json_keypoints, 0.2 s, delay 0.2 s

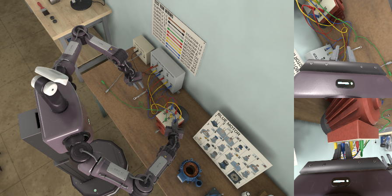R 628 -117 185, 49 77 -41, -84 54 0, 11. L 495 161 280, 33 -23 -92, -87 31 -39, 23. Base. Camera 250 -576 1520, 18 45 -87, 93 -37 0
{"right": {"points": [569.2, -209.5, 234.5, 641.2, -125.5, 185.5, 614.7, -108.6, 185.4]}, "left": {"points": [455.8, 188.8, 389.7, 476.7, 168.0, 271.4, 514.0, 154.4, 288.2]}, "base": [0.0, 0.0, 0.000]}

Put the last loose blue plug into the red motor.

{"right": {"points": [568.8, -208.7, 216.6, 635.3, -122.4, 165.5, 618.4, -111.6, 165.5]}, "left": {"points": [456.5, 188.7, 389.3, 477.2, 167.7, 271.0, 514.5, 154.2, 287.8]}, "base": [0.1, 0.0, 0.000]}
